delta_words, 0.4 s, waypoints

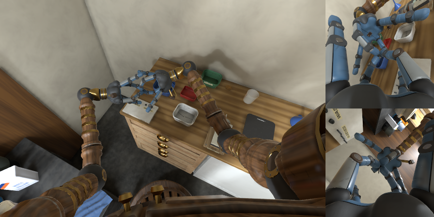R -118 714 552, -90 37 -22, -36 -93 -9, 5, tips 0 -12 163, 138 0 165, 0 13 163, -140 0 163. L -126 714 552, 96 17 24, 24 0 -97, 6, tips 0 13 178, 128 0 172, 0 -13 178, -115 0 177. Base. Head -13 58. Camera 910, 0 85 52, 100 0 0

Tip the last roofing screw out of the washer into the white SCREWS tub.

R right 0 close 5t500503498i501500499m500496497r500500501 L right 0 open 2t500501500i501500500m500499500r500500500 E500500
